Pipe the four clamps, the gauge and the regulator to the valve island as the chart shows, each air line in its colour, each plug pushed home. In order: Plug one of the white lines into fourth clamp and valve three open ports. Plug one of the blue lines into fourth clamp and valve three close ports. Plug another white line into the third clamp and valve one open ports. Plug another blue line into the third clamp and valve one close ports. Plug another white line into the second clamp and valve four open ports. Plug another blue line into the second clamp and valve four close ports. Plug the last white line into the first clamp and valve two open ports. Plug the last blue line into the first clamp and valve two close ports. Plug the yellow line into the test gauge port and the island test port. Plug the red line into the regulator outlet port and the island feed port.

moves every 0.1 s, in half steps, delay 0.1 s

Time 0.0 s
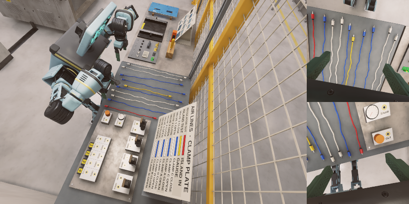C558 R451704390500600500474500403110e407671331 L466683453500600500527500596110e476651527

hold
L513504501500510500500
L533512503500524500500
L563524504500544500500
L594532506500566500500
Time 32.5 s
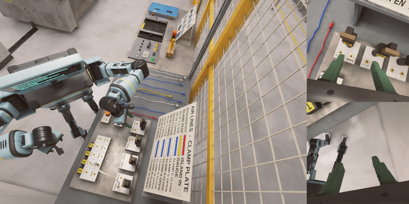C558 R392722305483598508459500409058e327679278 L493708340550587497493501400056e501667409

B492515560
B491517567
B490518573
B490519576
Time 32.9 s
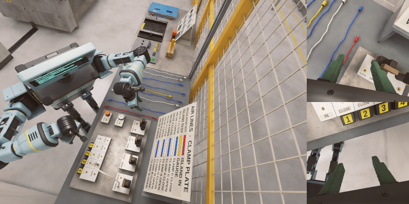C558 R414722319482598504477500403058e353679280 L507708372549587506511501401056e503668439

B490519576
B490518572
B491516566
B493514558
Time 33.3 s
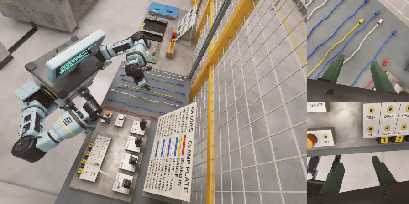C558 R437722340481598500499500400058e386679289 L516708412547587516533500405056e496668477

B494512548
B496509535
B497506522
hold
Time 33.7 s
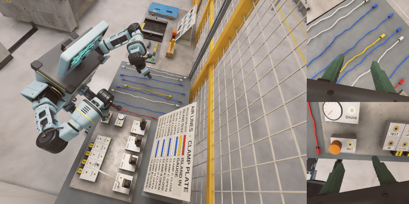C558 R448722355481598498512500401058e407679298 L517708437544587522544500410056e488668500

hold
hold
hold
hold
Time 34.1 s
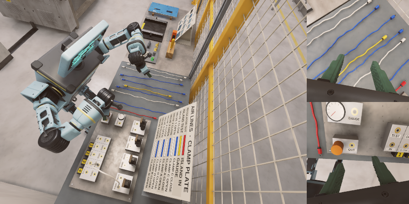C558 R448722355482598498512500401058e408679299 L517708437544587523545501411056e487668503

hold
hold
R501500502 L501502497
R499504513500504504500 L513506489501508497500
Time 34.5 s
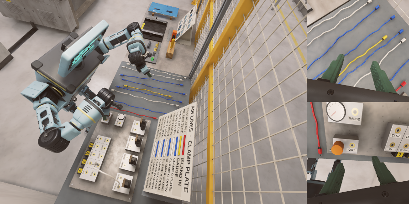C558 R448722355482598498512500401058e408679299 L517708438544587523545500411056e487668503

R497510531499508509500 L529514474504516492500
R497518555498514518500 L551528453506526487500
R496524574498520524500 L572540435506536481500
R492532593498524530500 L589548422506542476500e518522457
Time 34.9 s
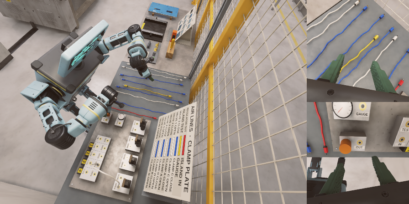C558 R447725364472596499505500400058e414680303 L524712430553583518532500405056e489669499

R489536602500526534500 L596552413505546475500
R488538605502526535500e563528566 L597554411504544475500
R488538600504524535500e556534565 L594556414500538477500
R490540589506518532500e549544557 L589558418499530479500
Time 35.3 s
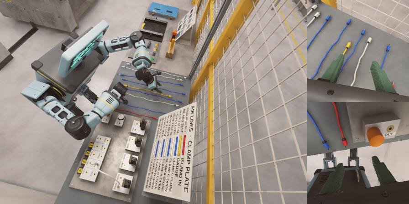C558 R446732386449586507486499401058e429684317 L544723411569572502502501400056e493676489

R489540574507512530500e538548550 L586558421498522484500
R488542560507506530500e531554544 L587568419499518485500
R488544549508502527500e525556540 L591572417497516486500
R489546540507502525500e519554534 L585572424498514488500
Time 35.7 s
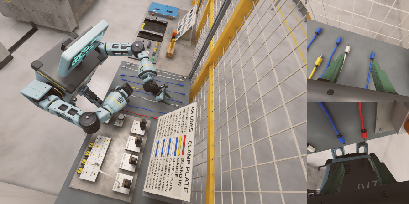C558 R444740400434573514479500402058e438694328 L560735396576565491488501401056e495686475

R490544536505502524500 L575562432498510488500
R491536529503500518500 L557550447498508490500
R493528522503500514500 L541538461498506494500
R496516512 L525518480
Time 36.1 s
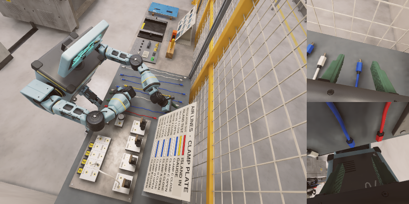C558 R442749408421559517478500402058e442705336 L576749380579559484479501402056e493700456

hold
L502498499499500498500
hold
R502500499500500500470 L500502500499500498472
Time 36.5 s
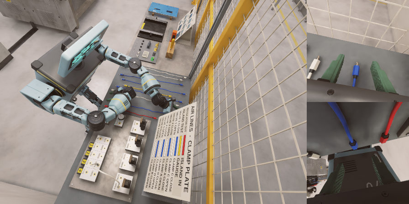C558 R442751409420558518478500402058e442707337 L578751379580558483479500402056e491704451

R502508499 L497512497
R500520500 L495522493497502499500
R500528500 L495532493
R501532502 L497534499
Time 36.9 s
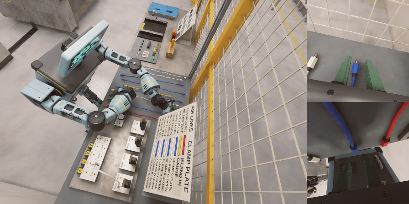C558 R442753409420557518478500402028e442708337 L578753378580557482478500402028e491705451

R501532502 L500532500
R500530500 L500530500
R499524498 L500522500
R500516500500500500472 L500514500500500500472
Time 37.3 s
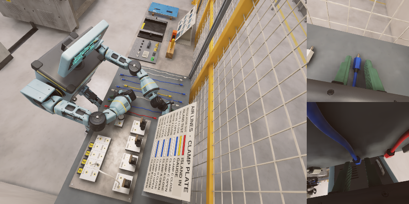C558 R442760409420557518478500402028e442712338 L577761378580557481478499403028e491709450

R500508500 L500508500
hold
hold
hold
hold
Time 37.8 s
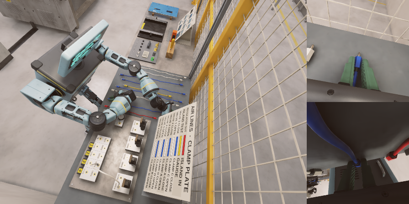C558 R442761410420557519478501402015e442714339 L578761378581556482478499402015e490710449

R497494491499498498500e500488494 L498494501501498504500
R494480485499496496500e500474487 L498478505502496506500
R493458481497496492500 L497452514500490506500
R490444474497494491500 L492436524501484508500e506452511
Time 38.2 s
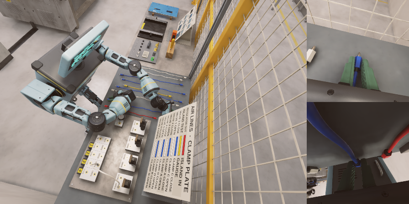C558 R441758407421559517479500402015e442711337 L577759379579559484480500402015e491709450

R489434459497490486500 L487426539501476515500e506442511
R489430440497488482500 L479422553501468521500
R487420413498482471500 L463414578499452532500
R487412390499474462500 L447402599496436542500
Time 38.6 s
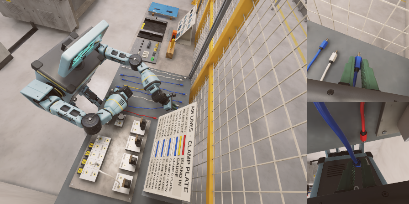C558 R439744397428569510487500401015e439700329 L574743388574568500500499400015e492698453

R488412383499472456500 L430402605490428547500
R494418385499470456500e415410421 L420410600484426544500
R506428395501470457500e412416435 L408422592479428542500
R518436406506470457500e413446438 L398432583474428539500e501456572
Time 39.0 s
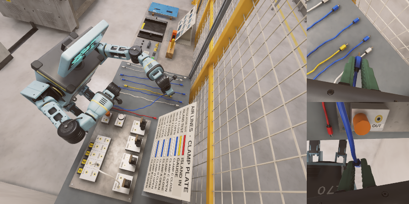C558 R436726373454589497508500400014e423682311 L559723410542588523550499413015e492685460

R530444414508472459500e416464446 L389440575468430535500e503462599
R539452421508474459500e419472453 L385446568467432531500e494456617
R539464439508476463500e436488464 L392460553469438524500e487462614
R537474456508478469500 L402472536471446519500e484482602
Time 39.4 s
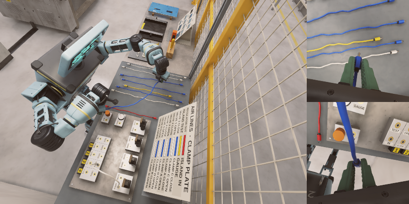C558 R442715355485599496527500404014e405672300 L536710426510598514585499448015e493675480

R533484469510482475500 L413484524473454514500e487500590
R531490476511484477500 L423488518474458512500e486508582
R525492482508488482500 L438490512479468508500e487506562
R517494489504492488500 L456494508485478506500
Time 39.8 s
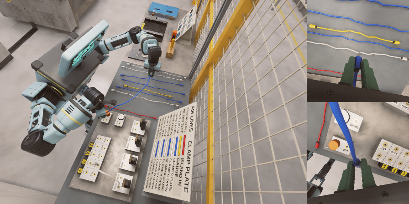C558 R449711348504600501540500408014e396675294 L519706431499600497598500478015e490673500

R509496495502496493500 L477498502492488503500
hold
hold
hold
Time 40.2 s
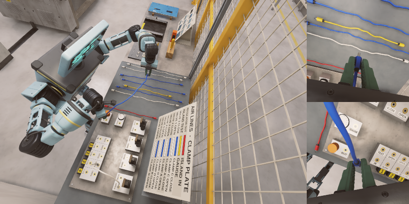C558 R451711347508600503542499409014e394676293 L515706432498600492599500485015e489674506

R500500500
B500499495
B501498484
B501496470
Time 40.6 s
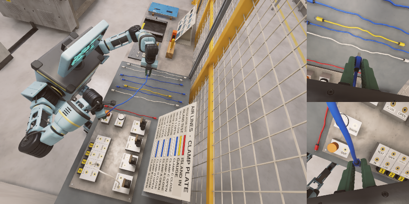C558 R450711347508600503542499409014e394676293 L515706430498600492599501484015e489674505

B502494456
B502492445
B502491437
B502490430
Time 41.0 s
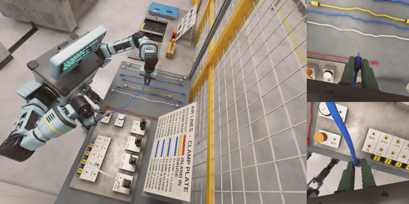C558 R439711336508600502531499405014e376676289 L514706412497600492596501473015e497674488

B502489426
B502489424
B503489425
B503490429
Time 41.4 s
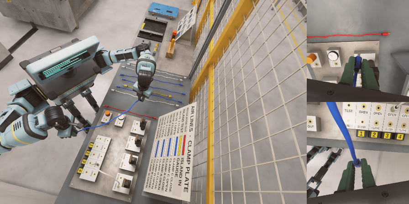C558 R413711317509600500507499400014e344676287 L503706372495600493587501450015e505674455

B502491435
L501500502498500501500 B501492443
B501494454
B501495467
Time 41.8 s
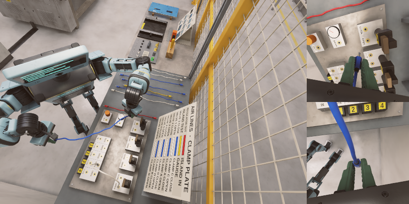C558 R390711308508600498488499401014e316676291 L489706345494600494576501435015e506674425

B501497480
hold
hold
hold
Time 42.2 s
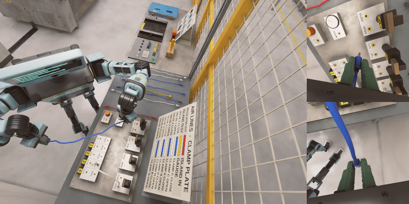C558 R383711306508600498483499401014e306676294 L484706338494600494572501431015e505674414

hold
hold
hold
hold
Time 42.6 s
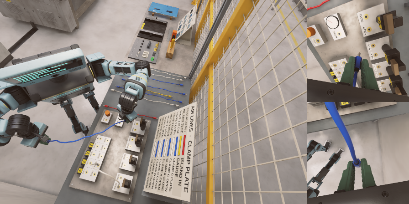C558 R384711306508600498483499401014e306676294 L485706339494600494573500431015e505674415

hold
R500502496 L497504475495488504500
R501504491499500498500 L492508445488472509500
R503510484500500496500 L487516409481452511500
R503512480500498496500 L483522380473434512500
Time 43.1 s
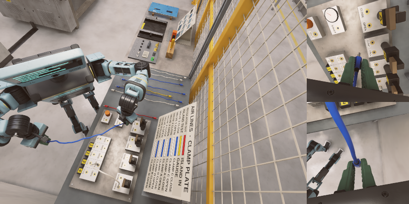C558 R384711305509600497483499401014e306676293 L484707334491599490579501438015e505675412

R506514476500498494500 L480528360466424511500e478506442
R507516472499498492500 L481528351462420508500e470500436
R505518468499498492500 L482530349462418501500e459502424
R506520466499498492500 L484534352463418497500e444498412
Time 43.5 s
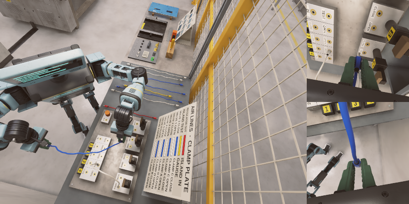C558 R385714300513599497484500401014e304679293 L479712306496593464599500487015e500676400

R508522463499498492500 L486536371468426495500
R509524460498498490500 L493538394476438492500
R509524462498498490500 L503542427487452494500
R509522462498498490500 L510546452494464496500
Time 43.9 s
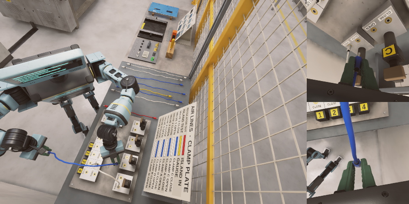C558 R386719292519598497486500401014e301684292 L476720278522584449592500540015e486677381

R508520465499498492500 L518552468497472499500
R507518467499498492500 L519560472499476498500
R507516472499500492500 L519560476499478498500
R505514475500500494500 L516556479499482498500e468530471
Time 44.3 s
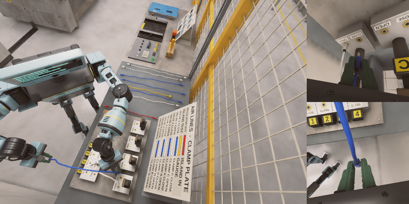C558 R388723284526597497487500401014e299688292 L479732270534582454580500560015e477684371

R505510483 L513542484500488500500
R503506490499500498500 L509528490500492500500
R500504496 L503516497
L502504499
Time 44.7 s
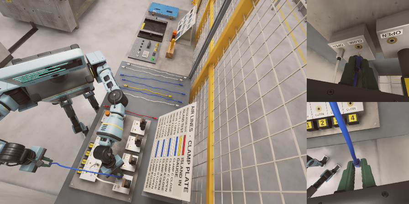C558 R389725281528596497487500401014e299690292 L481741266538582458574500567015e471690366

hold
hold
hold
L497504499
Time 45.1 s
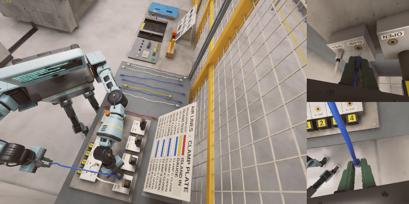C558 R389726280529596496487500401014e299690292 L481742266539582458573500568015e471691366

L495508498
L494510496
L497510497
L497510499
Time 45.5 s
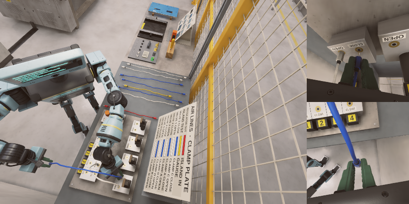C558 R389726280529596496487500401014e299690292 L481743265539582458573500568015e470692365

L500510500
L500512500
L500512500
L500514500
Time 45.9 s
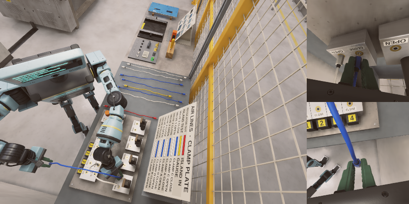C558 R389726280529596496487500401014e299690292 L480745265539582458573500568015e470693365

L500516500
L500520500
L500520500
L500524500
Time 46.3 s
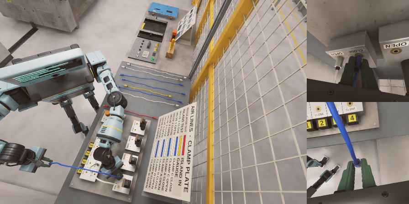C558 R389726280529596496487500401014e299690292 L480747265539581457573500568015e470693365

L500526500
L500530500
L500530500
L500532500
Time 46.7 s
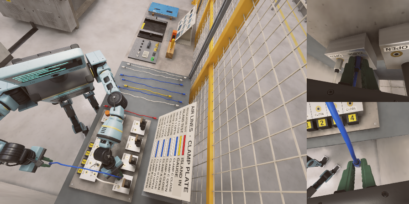C558 R389726280529596496487500401014e299690292 L480748265540581457573500568015e471694365

L500536500
L501504497503500501500
L501502497503500503500
hold
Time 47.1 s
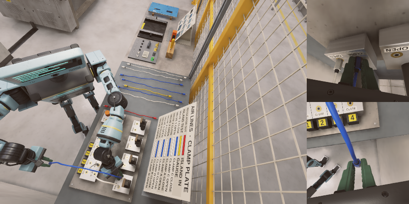C558 R389726280529596496487500401014e299690292 L480748265541580456573500568015e471695365

hold
hold
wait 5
R504502500499500498500 L502502499500500500510
R510502503500500496500 L500500500500500500509
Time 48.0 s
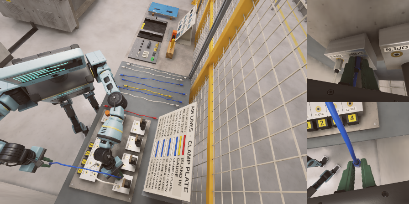C558 R389726280529596496487500401014e299690292 L481748265540581457573500568014e470695365

R515504507500502494500 L496500501
R521504511499502492500 L488496507501500502500
R528504513498504488500 L472484521
R533506515499504485500 L457472533501500502504
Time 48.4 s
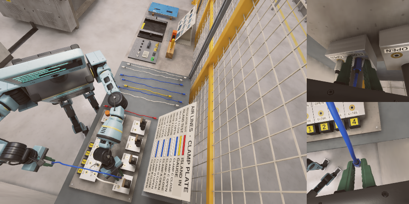C558 R392726281533594495486500401014e299691292 L479748266539582458573500568023e471694365

R537508518498504484500 L457464544
R540508517498504484500 L466458551503502501505
R544508516498504484500 L489448568506512504500e552448553
R546510515496504484500 L510440586512526510505
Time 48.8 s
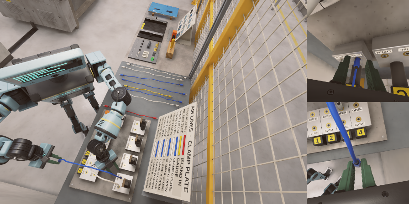C558 R400728285543590493483500401014e301693291 L471741275539582458574500568032e477687370

R544508516496504484500e518502496 L528430609523546517500
R543510514497502486500 L534426626533564520505
R540510509498502488500 L533428629539576518500
R536510506499502492500 L530436621543580514504
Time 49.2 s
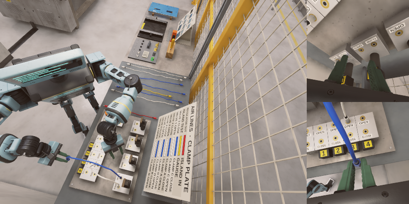C558 R409730288552585489480500402014e305694290 L476726297518591462591499542042e494678390

R533510503500502494500 L525448602545582507500
R532510499 L521462584543584501503e500484513
R530512495499500498500 L518474570541586495500
R530514495 L516478560539588490503
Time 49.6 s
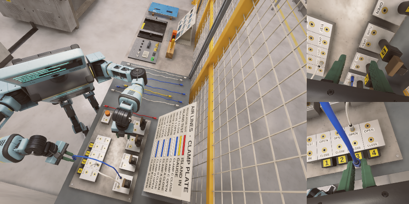C558 R416732288556582488479500402014e310696289 L482716317499599484600499491049e500676400

R530518495 L515482552536590482500e484480487
R530520495 L514482548532590477500e483462500
R530520495 L511484547526590473500e490462514
R530522495 L510486545520590469504e501474525
